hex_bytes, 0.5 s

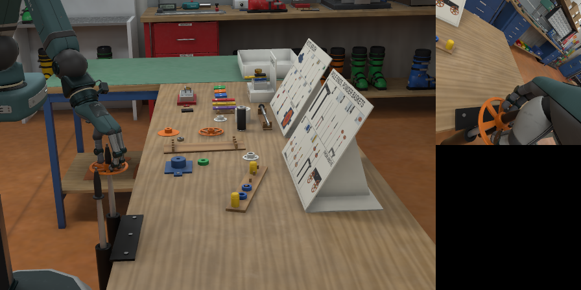R -263 472 1254, -4 100 -3, 71 1 -71, 40, tips 15 19 124, 24 75 125, 6 74 125. Base. Camera 631, -1 33 94, 100 2 0

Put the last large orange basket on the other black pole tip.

8007FF7E28008008009198008008007F37FA7FF800800800800800800
